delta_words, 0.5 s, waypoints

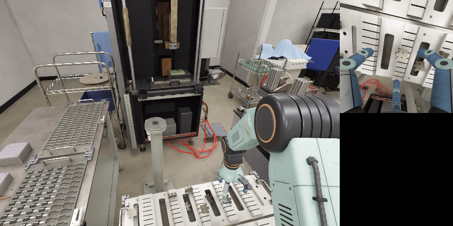R 266 683 425, 11 99 -11, -99 12 10, 106, tips 0 -64 147, 51 30 146, -52 30 147. Base. Camera 1550, 0 54 84, 100 0 0

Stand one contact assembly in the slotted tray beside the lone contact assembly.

R right 4 near 2 tipnear 3 cw 8 tipleft 3 close 37t500514500i480489500m519489500
